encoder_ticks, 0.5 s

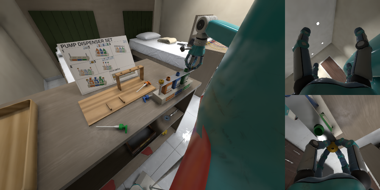R joints -8 48 34 80 45 -101 61, 238 -698 916, 0 1 -100, -7 -100 -1, 21, tips 0 -16 122, 17 0 122, 0 18 123, -17 0 122. L joints 43 -10 4 118 -41 75 -114, 229 105 1459, -71 -41 57, -59 79 -17, 126, tips 0 73 123, 73 0 123, 0 -73 123, -73 0 123. Torso joints 576. Base. Head -52 41. Camera 128 -66 1178, 46 -59 -66, -78 -62 0
1961,2597,2434,2955,2556,902,2743,21,0,-16,122,17,0,122,0,18,123,-17,0,122,2539,1937,2095,3393,1581,2900,756,126,0,73,123,73,0,123,0,-73,123,-73,0,123,576,0,0,2048,1460,2519

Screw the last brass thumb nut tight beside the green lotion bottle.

1968,2590,2442,2953,2545,894,2794,7,0,-15,122,16,0,122,0,17,123,-16,0,122,2539,1937,2095,3392,1582,2900,756,126,0,73,123,73,0,123,0,-73,123,-73,0,123,576,0,0,2048,1461,2518
